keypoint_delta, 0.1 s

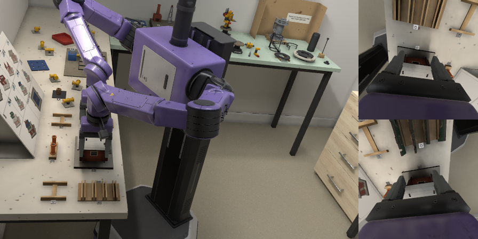R -162 789 1154, -1 100 2, 98 0 19, 70. L -127 788 986, 0 100 -1, -98 0 -19, 70. Base. Camera 863, 10 53 84, 98 -19 0

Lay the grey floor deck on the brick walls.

R500500498499501496500501496 L499502502503499505495500503 B500500500
